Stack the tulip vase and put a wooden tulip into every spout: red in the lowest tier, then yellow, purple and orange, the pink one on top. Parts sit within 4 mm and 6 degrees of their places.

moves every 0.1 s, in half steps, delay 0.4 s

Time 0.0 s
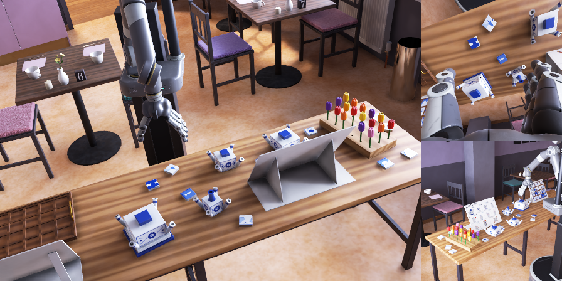C537 R425751593500600500600500502152t500408676i530590678m500590678r470590678e406623670

hold
B500500503
B500500510
B500500521
B500500531
R503500501 B499500541
B499500550
B500500557
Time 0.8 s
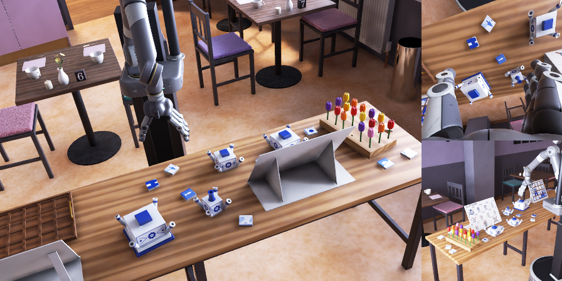C537 R427751594500600500600500504152t500408676i530590678m500590678r470590678e407623670

B500500564
R502500499 B499500570
B499500574
B499500577
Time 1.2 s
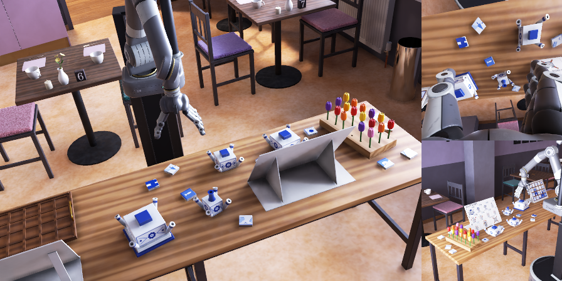C537 R444751600500600500599500517152t500408676i530590678m500590678r470590678e413623672

B499500579
B499500579
B500500578
B500500575
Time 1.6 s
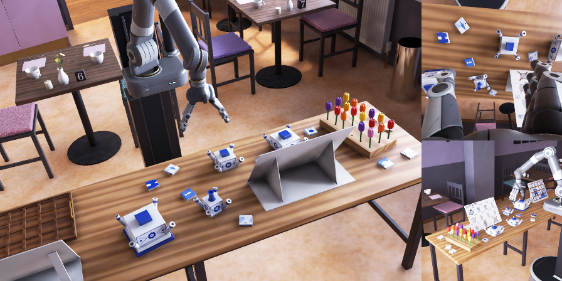C537 R469751615500600500593500538152t500408676i530590678m500590678r470590678e423623678

B499500571
B499500566
B499500560
B499500552
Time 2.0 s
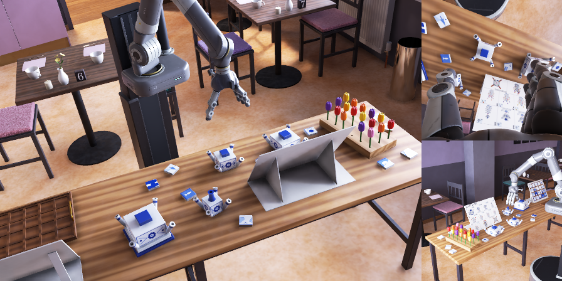C537 R493751637500600500581500559152t500408676i530590678m500590678r470590678e432623687

R497500499 B500500544
B500500535
R499500498 B500500525
B500500514
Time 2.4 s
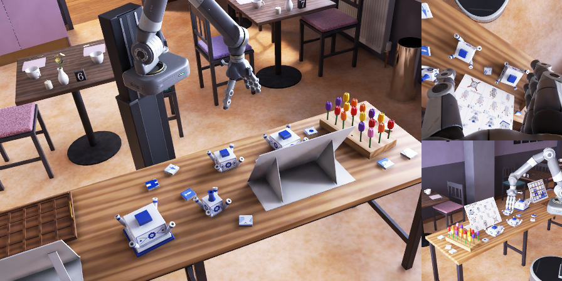C537 R507751658500600500568500574152t500408676i530590678m500590678r470590678e438623696

R498500496
hold
hold
hold
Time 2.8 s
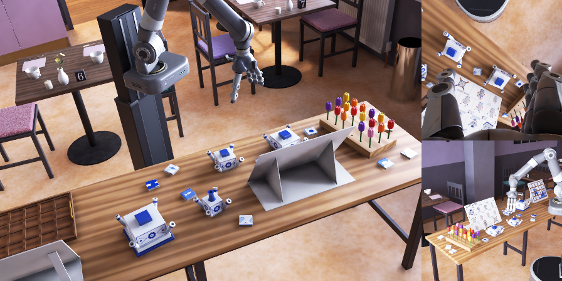C537 R512751669500600500561500579152t500408676i530590678m500590678r470590678e441623702

R515512494500504500500t500501500i500499500m500499500r500499500
R533524486500508500500t500505500i500495500m500495500r500495500
R556540479500514500500
R568552476500518500500t500504500i500496500m500496500r500496500
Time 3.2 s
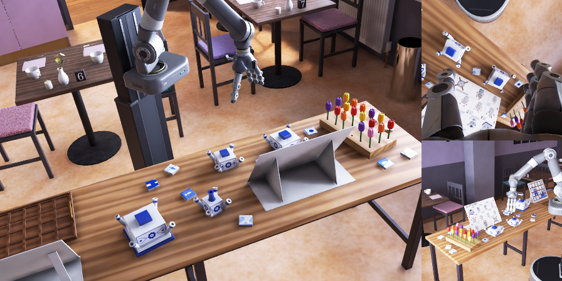C537 R513751670500600500560500580152t500408676i530590678m500590678r470590678e441623702

R575558477500522500500t500503500i500496500m500496500r500496500
R575558477499524498500t500503500i500496500m500496500r500496500
R575558477499524498500t500503500
R575558477499522498500t500501500i500499500m500499500r500499500
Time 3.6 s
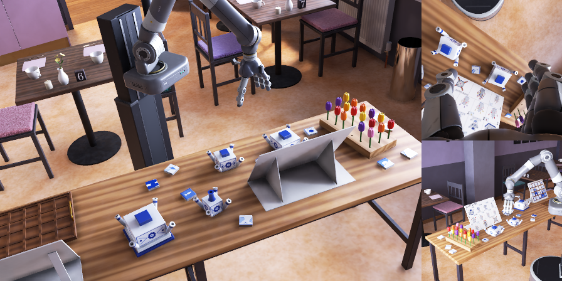C537 R521758666500600500566500575150t500412676i530585678m500585678r470585678e449627700

R576560475499522498500t500511503i500495501m500495501r500495501
R573560473498522496500t500501500i500499500m500499500r500499500
R565558473498520496500t500511502i500494501m500494501r500494501
R553554476501514497500t500496498i500502499m500502499r500502499
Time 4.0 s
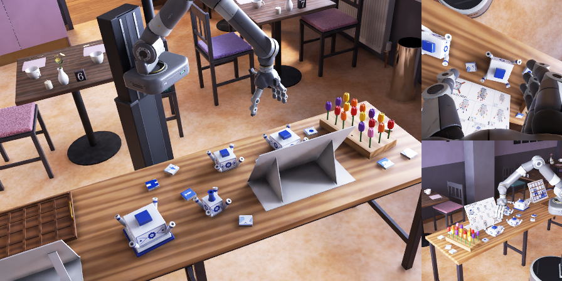C537 R538771661499600500579501562142t500416677i530581679m500581679r470581679e466640695

R534546483501508497500t500496498
R514536492
R502518499
hold
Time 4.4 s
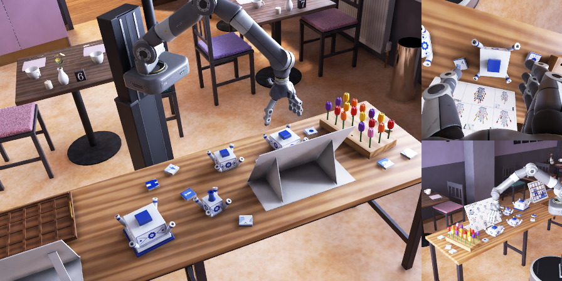C537 R553784655499600500587501549132t500422678i530577679m500577679r470577679e480656692

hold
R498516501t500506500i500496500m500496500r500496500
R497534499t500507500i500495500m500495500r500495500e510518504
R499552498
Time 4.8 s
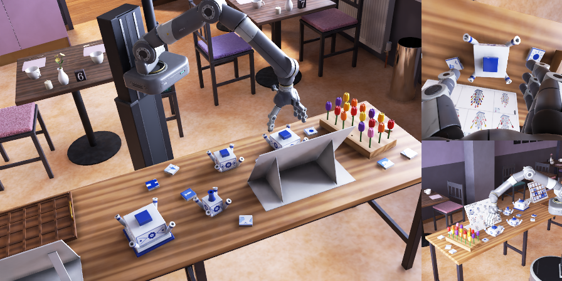C537 R556790654500600500588500547140t500417676i530580678m500580678r470580678e484664689

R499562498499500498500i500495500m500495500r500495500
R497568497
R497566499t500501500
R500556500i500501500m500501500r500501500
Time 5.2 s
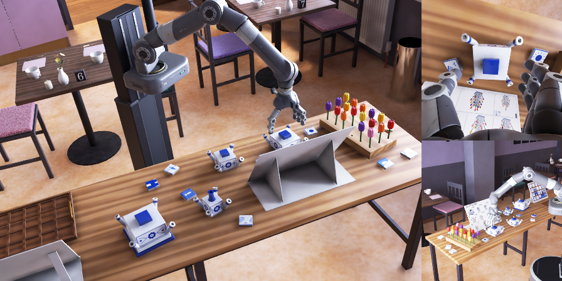C537 R556795653500600500588500547130t500422676i530576678m500576678r470576678e485665689

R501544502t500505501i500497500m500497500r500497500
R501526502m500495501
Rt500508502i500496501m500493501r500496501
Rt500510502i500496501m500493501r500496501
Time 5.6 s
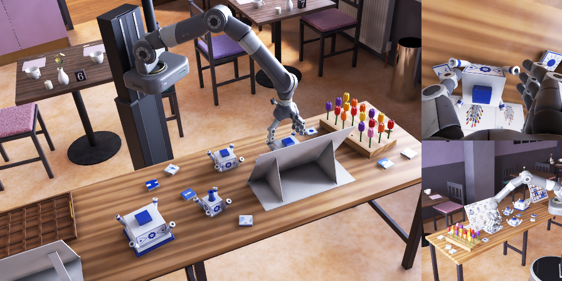C537 R555807653500600500588500547127t500422676i530572678m500572678r470572678e489674687

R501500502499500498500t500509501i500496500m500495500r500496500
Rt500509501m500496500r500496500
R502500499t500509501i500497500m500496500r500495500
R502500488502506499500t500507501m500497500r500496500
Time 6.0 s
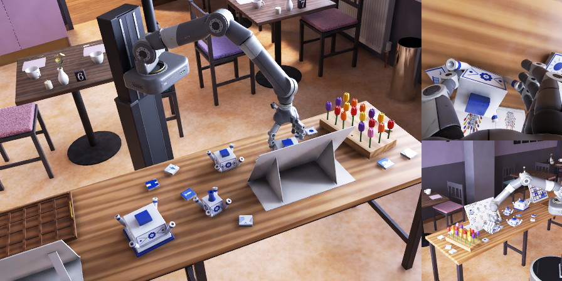C537 R555814653500600500588500547122t500424676i530569679m500570678r470570679e491678687

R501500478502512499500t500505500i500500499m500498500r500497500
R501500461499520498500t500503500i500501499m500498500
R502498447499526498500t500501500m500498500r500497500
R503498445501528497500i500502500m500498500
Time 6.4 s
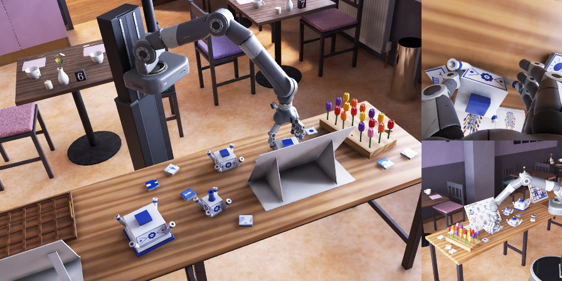C537 R555814653500600499589500546118t500427676i530565679m500568678r470569678e491678687

R503500445502528499500t500501500m500499500
R502498458502522499500i500502500r500498500
R500500470499516498500t500501500
R502498484499508498500t500501500
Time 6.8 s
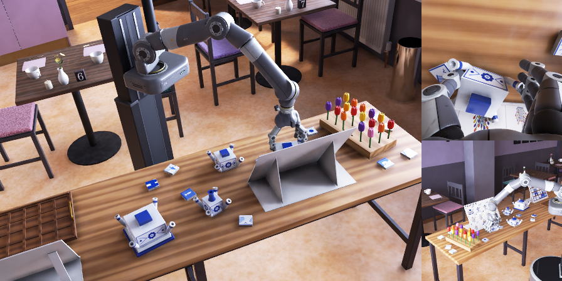C537 R556813646500600499594500534119t500427676i530566678m500569678r470569678e491681684

hold
Rt500500501r500499501
hold
Rt500503501i500499501m500497501r500497501
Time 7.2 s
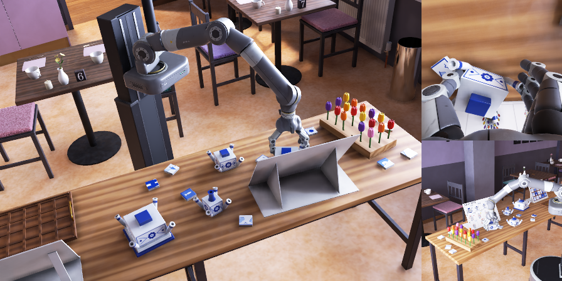C537 R557814636500600500599500517120t500426676i530567678m500569678r470569677e491685680

Rt500514501i500494501m500492501r500491501
Rt500525501i500488501m500487501r500486501
Rt500525501m500487501r500486501
R501496502t500526500i500490500m500484501r500483501
R501476502t500526500i500494500m500484501r500482501
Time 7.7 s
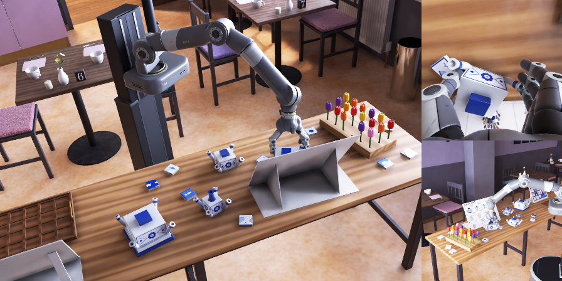C537 R557813636500600500599500517120t500426676i530567678m500569678r470569678e490685680

R499456503t500527500i500495500m500484501r500481501
R491448504t500527500
R475454508t500527500i500498500r500480501
R447454514
